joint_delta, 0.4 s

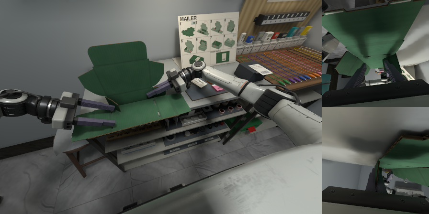R joints 58 42 -62 70 136 -67 96, 546 -95 39, 1 94 -34, -100 1 1, 3. L joints 102 51 -122 96 -18 43 89, 469 83 38, -2 -84 -55, 100 -2 0, 70. Torso joints 222. Base. Head -18 49. Camera 144 -24 408, 62 -20 -76, -31 -95 0

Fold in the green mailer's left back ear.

R501503498508495508504498 L480446520442516506502500 B500500500
